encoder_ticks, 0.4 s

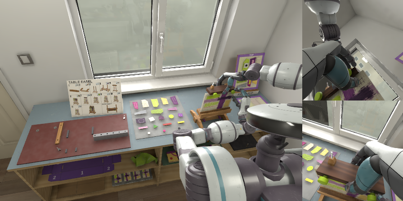R joints 137 52 -122 101 89 -34 50, 796 -192 323, -5 34 -94, 99 14 0, 54, tips 19 15 153, 30 89 155, 6 90 154. L joints 76 -2 -86 83 -70 -87 80, 745 -285 304, 98 15 -8, -11 16 -98, 38, tips 21 -29 153, 34 -85 154, 9 -91 155. Torso joints 477. Base. Camera -179 419 1112, 74 -8 -67, -9 -100 2
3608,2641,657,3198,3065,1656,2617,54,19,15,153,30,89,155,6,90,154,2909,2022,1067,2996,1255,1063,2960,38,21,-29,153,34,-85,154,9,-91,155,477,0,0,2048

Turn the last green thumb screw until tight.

3609,2640,657,3197,3068,1653,2615,39,24,49,147,29,67,150,7,77,150,2915,2071,1078,3074,1269,1065,2926,36,21,-29,153,34,-86,154,9,-85,154,476,0,0,2048
